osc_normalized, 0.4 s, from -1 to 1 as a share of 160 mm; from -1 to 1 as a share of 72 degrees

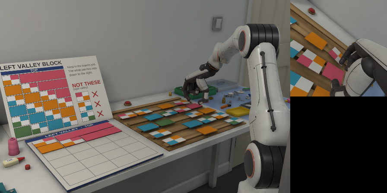R 661 -370 36, -2 -1 -100, 100 -2 -2, 34, tips 22 29 161, 22 105 163, 9 62 105, -14 57 94, -30 56 84. Base. Camera -243 666 479, 75 -60 -30, -62 -78 2

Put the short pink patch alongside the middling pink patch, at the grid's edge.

[-0.001, 0.013, -0.085, 0.000, 0.000, 0.000, 0.51, 0.000, 0.000, 0.000, 0.000, 0.000, 0.000, 0.000, 0.000, 0.000, 0.000, 0.000, 0.000, 0.000, 0.000, 0.000, 0.000, 0.000, 0.000]
